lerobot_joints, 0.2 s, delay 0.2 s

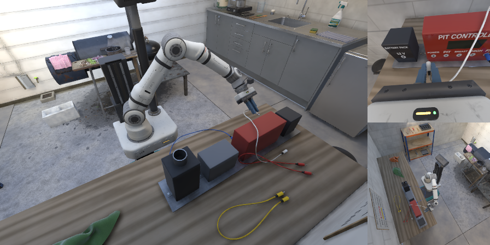R joints -74 33 95 111 -54 -65, 395 559 1002, 81 7 -59, 8 -100 -2, 12. Torso joints 441. Base. Camera 817 -99 1596, -64 34 -69, 50 86 -4
{"j1.pos": -74.0, "j2.pos": 32.6, "j3.pos": 94.7, "j4.pos": 111.1, "j5.pos": -53.9, "j6.pos": -65.4, "grip.pos": 11, "t1.pos": 440.7, "forward.pos": 0.0, "left.pos": 0.0, "turn_left.pos": 0.0}

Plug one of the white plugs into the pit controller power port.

{"j1.pos": -72.3, "j2.pos": 37.4, "j3.pos": 93.0, "j4.pos": 112.5, "j5.pos": -54.6, "j6.pos": -62.5, "grip.pos": 0, "t1.pos": 440.8, "forward.pos": 0.0, "left.pos": 0.0, "turn_left.pos": 0.0}
